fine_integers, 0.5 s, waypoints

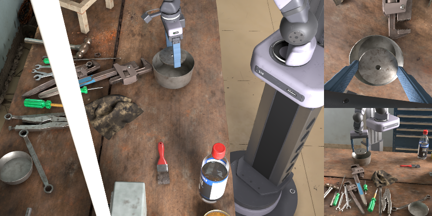R 236 -346 107, -6 4 -100, -50 -87 -1, 99. Camera 997 410 1104, -43 -46 -77, -73 68 0
23606,-34609,10679,-30090,8077,1051,9929

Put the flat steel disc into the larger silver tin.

23766,-34152,6405,-30093,8074,1046,8368
